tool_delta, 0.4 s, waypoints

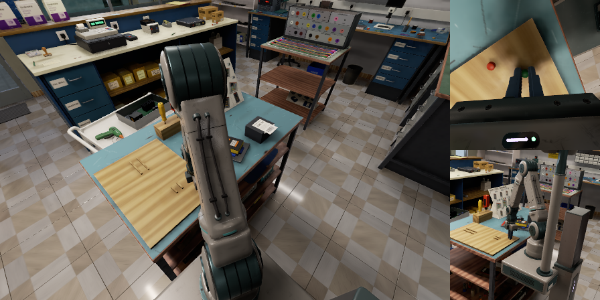R -106 680 457, 0 100 0, 37 0 -93, 10. Base. Camera 704, 0 70 71, 100 0 0

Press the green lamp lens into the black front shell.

R500499484500500500490 B500500500
